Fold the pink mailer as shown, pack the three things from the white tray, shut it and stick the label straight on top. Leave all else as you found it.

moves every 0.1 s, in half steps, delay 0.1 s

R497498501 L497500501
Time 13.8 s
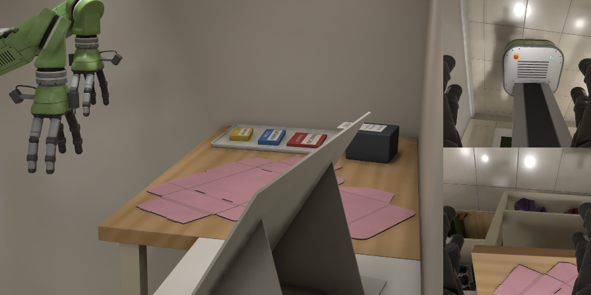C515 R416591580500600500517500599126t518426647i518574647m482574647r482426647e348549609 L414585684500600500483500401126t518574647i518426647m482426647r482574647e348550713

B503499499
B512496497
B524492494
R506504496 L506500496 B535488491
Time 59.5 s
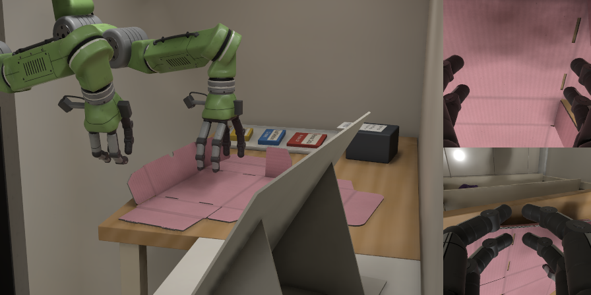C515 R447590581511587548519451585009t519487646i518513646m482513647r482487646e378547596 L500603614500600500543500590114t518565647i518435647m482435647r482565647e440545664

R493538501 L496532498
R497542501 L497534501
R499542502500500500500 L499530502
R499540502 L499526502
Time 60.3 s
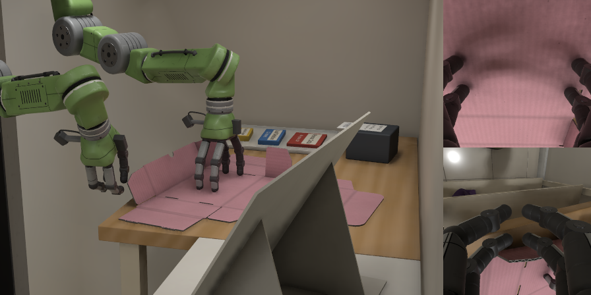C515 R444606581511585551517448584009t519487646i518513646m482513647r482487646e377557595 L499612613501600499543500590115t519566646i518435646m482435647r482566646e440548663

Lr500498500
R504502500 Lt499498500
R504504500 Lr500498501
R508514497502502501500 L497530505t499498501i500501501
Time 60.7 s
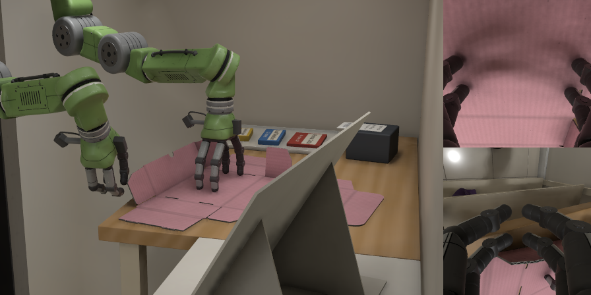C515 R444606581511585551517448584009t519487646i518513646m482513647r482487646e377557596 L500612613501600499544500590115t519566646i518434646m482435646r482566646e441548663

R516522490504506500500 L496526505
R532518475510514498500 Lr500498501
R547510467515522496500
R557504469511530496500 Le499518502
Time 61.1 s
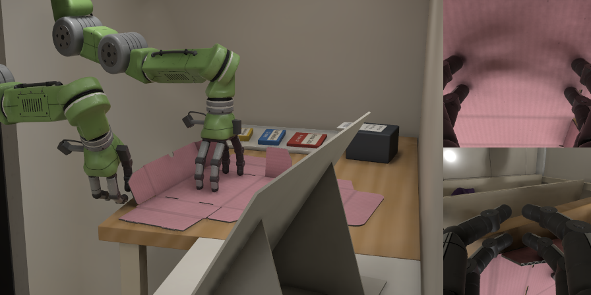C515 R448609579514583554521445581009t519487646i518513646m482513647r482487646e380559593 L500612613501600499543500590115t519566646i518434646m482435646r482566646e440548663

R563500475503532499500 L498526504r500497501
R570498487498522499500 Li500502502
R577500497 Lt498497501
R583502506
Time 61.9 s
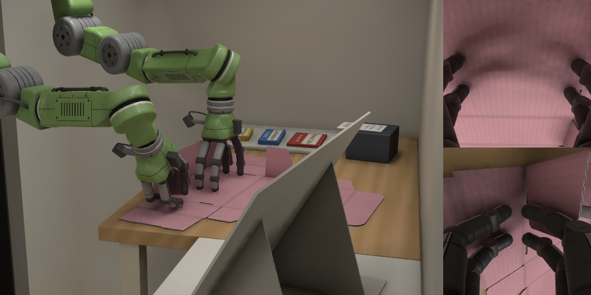C515 R477610577525581554535441573009t519487646i518512646m482513647r482487646e396558585 L500612613501600499544500590115t518565647i518434647m482435647r482565646e441549663

R515500567m500501500 Lr500497501
R495502566m500501500
R481502558i500502501 Lt499497501
R483500536
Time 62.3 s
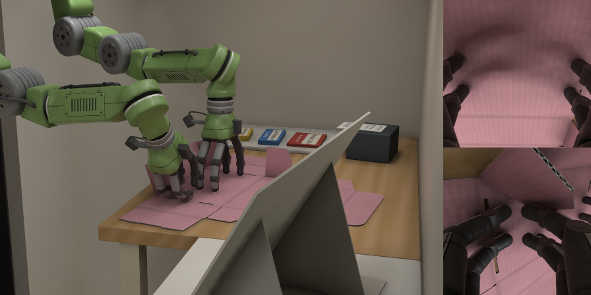C515 R480610591526581553535441573009t519487646i518512646m482513646r482487646e394560590 L500612613501600499544500590115t518565647i518434647m482435647r482565646e441549663

R494500508 Li500504501
R510500469 L496526503
R520498439496498503500i500499500
R519488414483496507500 Lt500497501
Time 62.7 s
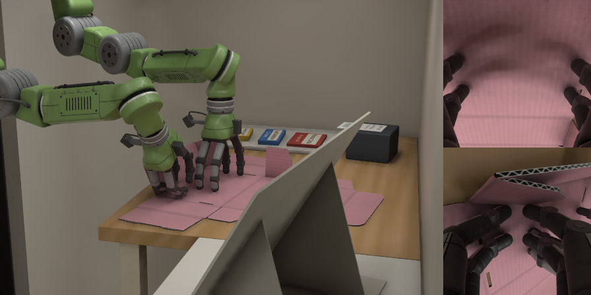C515 R478610593526581553535441573011t518487646i518514647m482514646r482487646e392561592 L500612613501600499543500590115t518565647i518434646m482435647r482565646e441549663

R510482405468488511500
R513482413463468507500 Lr500496501
R520488425466446502500
R526494435469430496500 Lt500496501
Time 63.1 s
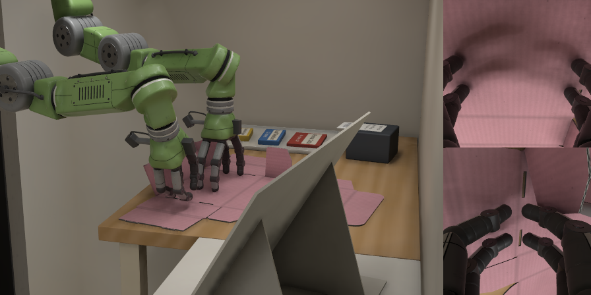C515 R481607574517590540528456586009t518487646i518513647m482514646r482487646e403555585 L500612613501600499544500590115t518566647i518434646m482435647r482566646e441549663

R530496441470420493500 Li500505501
R532498447472414493500 L496526505499498502500i500505502
R532498447473412492500
R532498447471412491500
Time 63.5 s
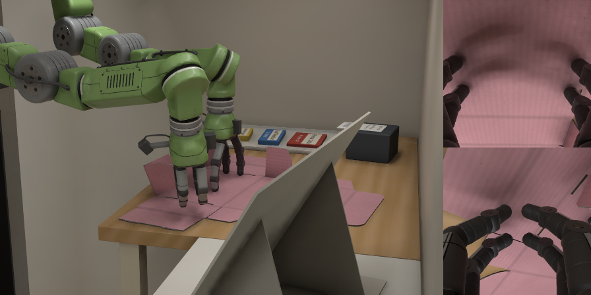C515 R486606561502596526475475593009t518487646i518513647m482514646r482487646e416549579 L500612613501600499544500590115t518566647i518434646m482435646r482565646e440549663

R531498448472412489500
R531498448474410490500 Lr500496502
R527504453475420492500 Li500506502
R517520473483450494500
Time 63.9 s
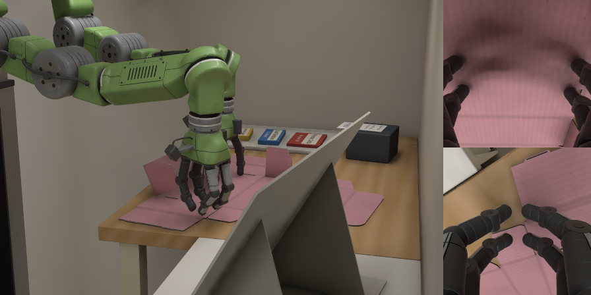C515 R493606549498600508421493561009t518487646i518513647m482514646r482487646e425547576 L500612613501600499544500590115t518565647i518434646m482435646r482565646e441549663

R508536493 Lt500496501
R504538502 Lr500495501
R504528506
R507516514
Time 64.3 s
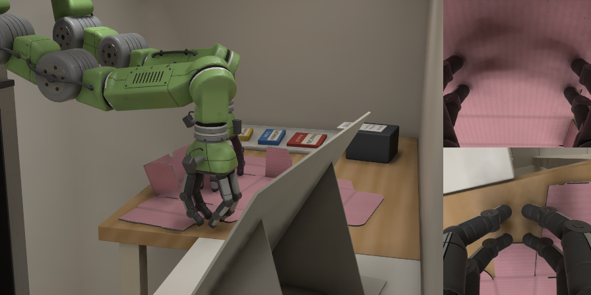C515 R495611545499600501410499543009t518487646i518513647m482514646r482487646e426549577 L500612613501600499544500590115t518565647i518434647m482435647r482565647e440549663

R511506523i500501500
R510506525t500499500
R508504520 Li500507502
R507496517t500499501m500500501
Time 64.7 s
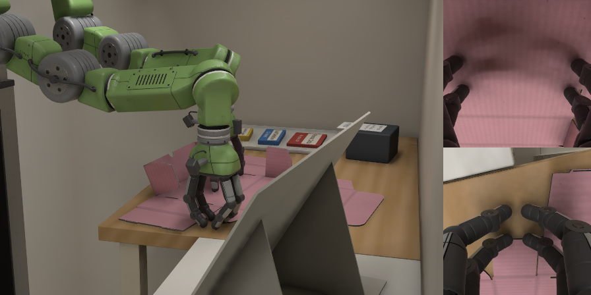C515 R497612548500600500410500543009t519487646i518512646m482514646r482487646e426550578 L500612613501600499544500590115t518565647i518434647m482435647r482565646e441549663

R507486517m500500501 Lt500495501
R509474518
R508468520r500501500 L496526505r500493502
R511464523 Lt500493502
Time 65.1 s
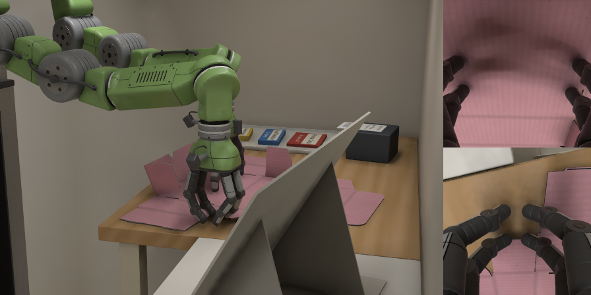C515 R497610549500600500410500543011t519486647i518513646m482511646r482486647e426549579 L500612613500600499543501590115t519567646i518436647m482435647r482567646e441549663

R512464526t500500499m500503501r500502500 Li500505502r500492502
R516466532m500504501
R518470537m500504502 Lt500492502r500492502
R521474543m500505502
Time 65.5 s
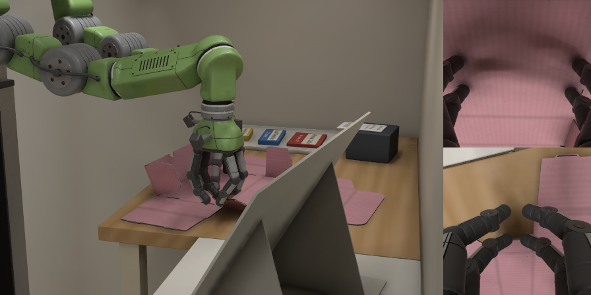C515 R499601552500600500410500543011t519486646i518513646m482511646r482486647e427546580 L500612613500600499543501590115t519566646i518435647m482435647r482566646e441549663

R522482546 Lr500492502
R522490548
R523502549m500505502 Lr500492502
R523522549m500505503
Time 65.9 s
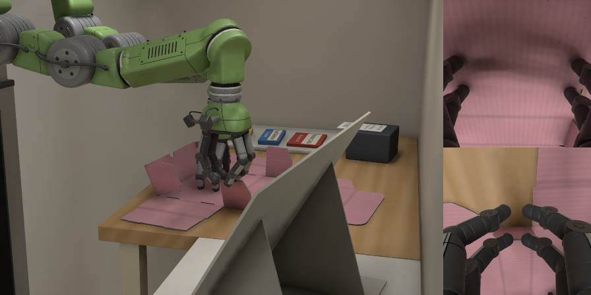C515 R503595561500600500410500543011t519486646i518513646m482512646r482487647e430543583 L500612613501600499543500590115t519565647i518435647m482435647r482565647e441548663

R522538548m500505503 Lt499493501
R517552543
R519552540m500502502r500499500
R519536534m500500501r500499500
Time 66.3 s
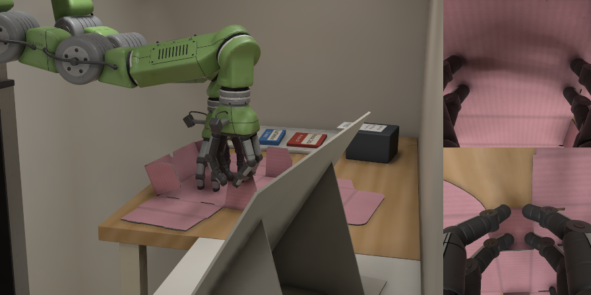C515 R507600571499600501410499543011t519486646i518513646m482517648r482488647e433543588 L500612614501600499543500590114t518564647i518434647m482435647r482565647e441549663

R514536527m500498500r500499500
R510536520 Li500507501
R508534515m500497499
R504524506 Li500508501r500493502
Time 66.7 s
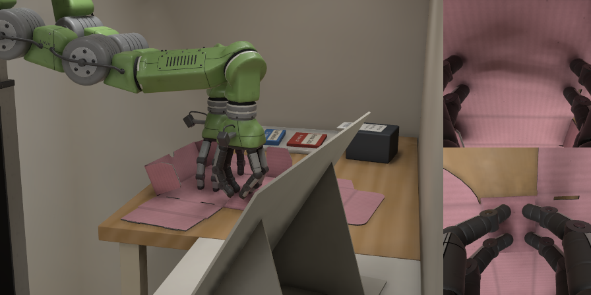C515 R510608577499600501410499543011t519486646i518513646m482516648r482487647e435543590 L500612614501600499543500590114t518564647i518434647m482435647r482565647e441549663

R500506500m500498499 Li500508502
R494484488m500498499
R489460477
R483452465
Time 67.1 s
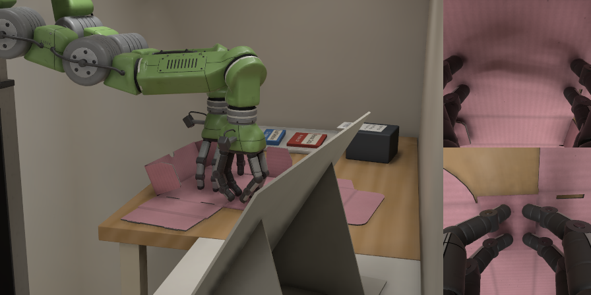C515 R510609577500600501410499543011t519486646i518513646m482513647r482487647e435543590 L500612613501600499543500590114t518565646i518434646m482435646r482565647e440549663

R479462457 Lt500494502
R475478446 Li500508503
R465490439 Lm500499500
R441498437
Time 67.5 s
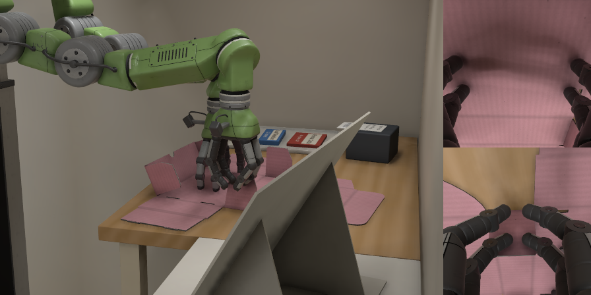C515 R506600568500600501410500543011t519486646i518513646m482513646r482487647e432544587 L500612613501600499543500590114t518565647i518435646m482435647r482565647e440549663

R420500435499500502500t500496500i500504500m500505500r500496500
R408506441496500503500r500495500 Li500508502
R406510446i500504500
R406518451496500505500 Lt500494501i500508502
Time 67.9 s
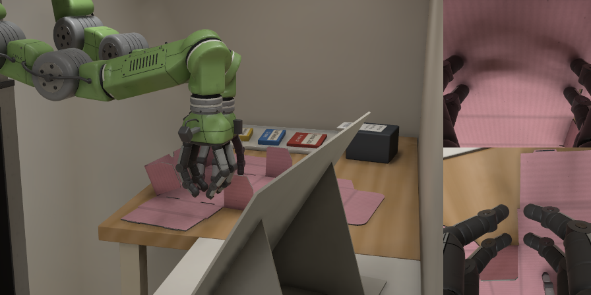C515 R491600554500600500410500543016t519483646i518516646m482516646r482484647e420551582 L500612613501600499543500590114t518565647i518435647m482435647r482565647e441549663

R405522453495500506500
R404524454493500506500 Li500508502
R413522459494500504500
R448514475
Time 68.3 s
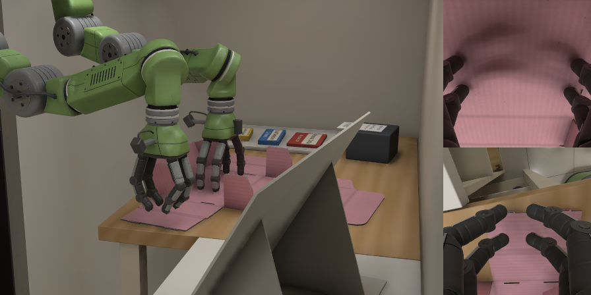C515 R470604543498600496410500543019t519482646i518518647m482518646r482482647e406559582 L500612613501600499543500590114t518565647i518435647m482435647r482565647e441549663

R484504492498500504500
hold
hold
Lr500492501
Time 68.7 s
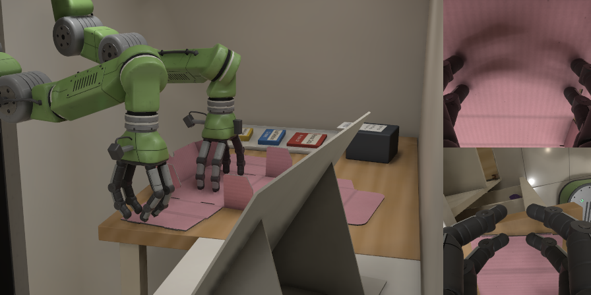C515 R464605540497600494410500543019t519482646i518518647m482518646r482482647e402561582 L500612613501600499543500590114t518565647i518435647m482435647r482565647e441549663

R500502500
R501504498
R503504499 Lr500492502
Lt500494501
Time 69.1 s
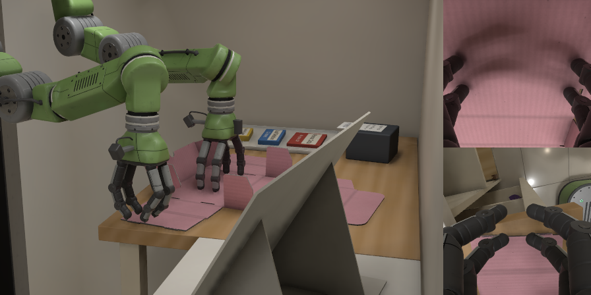C515 R464606540497600494410500543019t519482646i518518647m482518646r482482647e402561582 L500612613501600499543500590114t518565647i518435647m482435647r482565646e441549663

hold
hold
R504520502
R506536501
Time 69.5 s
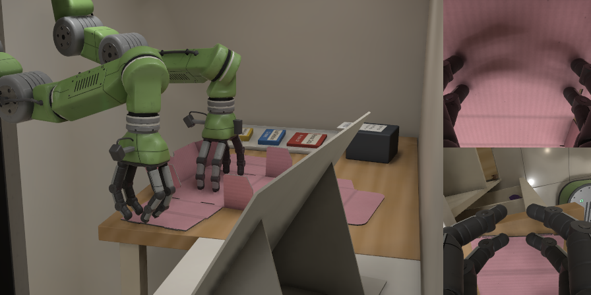C515 R464606540497600494410500543019t519482646i518518647m482518646r482482647e402561582 L500612613501600499543500590114t519565646i518435647m482435647r482565646e441549663

R504536502500498500500 Lr500493502
R503524504
R505514509
R508508515
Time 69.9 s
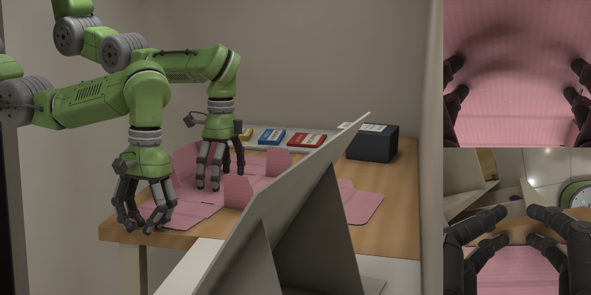C515 R465612540497600494410500543019t519482646i518518647m482518646r482483646e402563583 L500612613501600499543500590114t519565646i518435647m482435647r482565646e441549663

R509508518 Lt500494502
R507506517m500501501 Lr500493503
R505498513r500498501
R507490514 Li500508502
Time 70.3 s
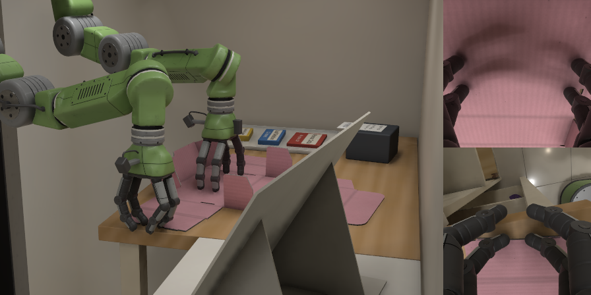C515 R466612542497600493410500543019t519482646i518518647m482516646r482483646e402563583 L500612613501600499543500590113t519566647i518436647m482435647r482565647e441549663

R508478515m500503501 Lr500492502
R509470518 Li500506502
R512466521m500504501r500498501 Lr500491502
R515466525
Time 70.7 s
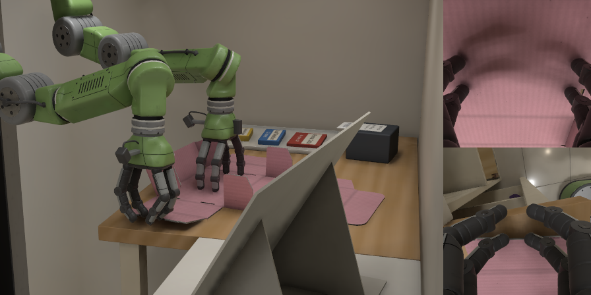C515 R466607543497600493410500543019t519482646i518518647m482516646r482482646e402562584 L500612613501600499543500590112t519565647i518437647m482435647r482566647e441549663

R518466533m500505501 Lt500493501i500505502r500491502
R520470538 Lr500490502
R523474544m500505502 Li500505502
R524482547 Li500505502r500491501
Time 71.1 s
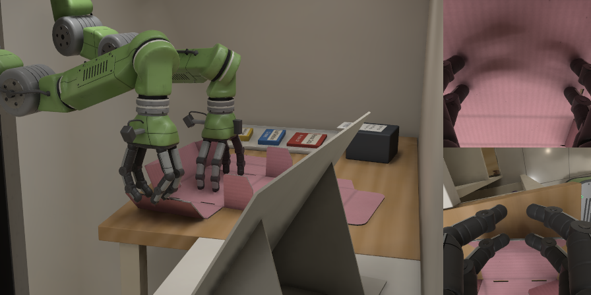C515 R468599547497600493410500543019t519482646i518518647m482517645r482483646e404558585 L500612613501600499543500590112t518564647i518436647m482435647r482565647e441549663

R525490550 Lr500491501
R525500550t500496500i500503500m500509503r500493501 Lt500495501
R522510546t500491500i500509500m500516502r500486501 Lt500496501i500506502
R520516541t500486500i500514500m500524502r500478501
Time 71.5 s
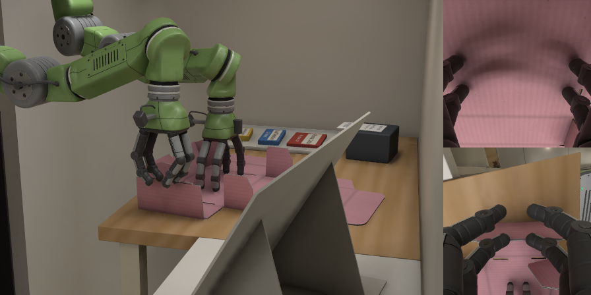C515 R473595557497600494409500543023t519480646i518519647m482518645r482482646e406554587 L500612614501600499543500590112t518563647i518435647m482435647r482563647e441549663

R517518535t500483500i500517500m500533501r500471499 Lt500497501r500494501
R514510527502504501500t500483500i500518500m500527499r500470498
R506486507506516501500t500487500i500514500m500519498r500476497 Lr500495502
R496470489513534502500t500493500m500512498r500488498 Lt500497501
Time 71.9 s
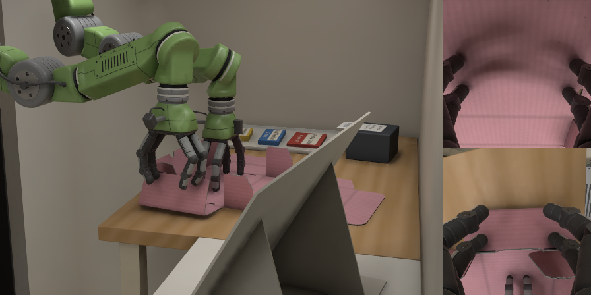C515 R476597563496600495411498545062t519460646i518538647m482547646r482452646e408554590 L500612613500600499543500590112t519564647i518435647m482435647r482563646e441548663

R492476480521552503500m500506499r500504501e504444473 Lt500498501r500495502e496514505
R490494480526566506500m500501500r500510502
R490504480530572507500m500493501r500510502 Lt500498500r500495501
R490510480531574506500m500490501 Li500505501r500496501
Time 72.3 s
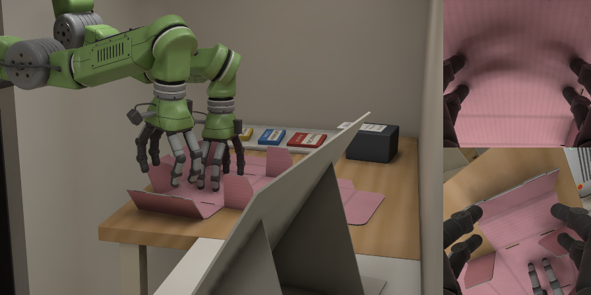C515 R474593560494599513436486575072t519456646i518544647m482555645r482451646e409544585 L500612613501600499543500590112t519564647i518436647m482435647r482564647e441549663

R492508480529576505500m500491501r500503500
R489510481531576506500m500494501 Li500504501
R489510481531576506500
R489510481531576506500
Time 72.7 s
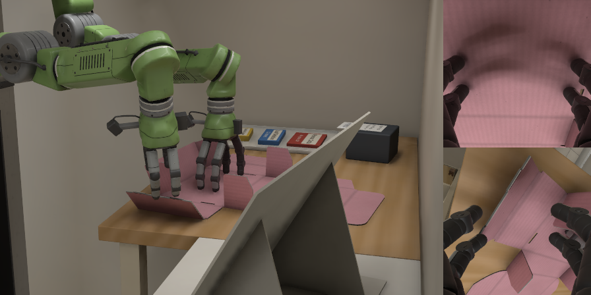C515 R472595556504593536485465593072t519456646i518544647m482545647r482455647e407540578 L500612613501600499543501590112t519565646i518436647m482435647r482564646e441549663

R488512483531576506500e464514487
R489510486528572507500 Lr500496502
R493508492518544504500 Li500503501
R499502497506516501500
